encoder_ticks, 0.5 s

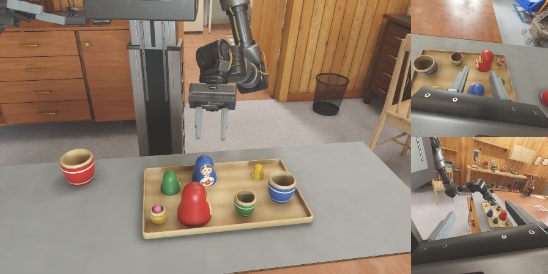R joints 22 44 5 135 -67 27 -129, 378 -169 1109, 5 98 -17, 92 2 40, 110. L joints 10 18 -15 123 -14 -76 -144, 565 237 897, 79 -2 -61, -2 -100 0, 46. Torso joints 742. Camera 1201 239 1292, -84 -2 -54, -3 100 2
2302,2554,2102,3587,1282,2356,576,110,2158,2250,1880,3445,1884,1181,412,46,742

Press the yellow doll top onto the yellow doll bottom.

2301,2554,2102,3586,1281,2355,574,110,1993,2333,1990,3453,1914,1331,418,46,743
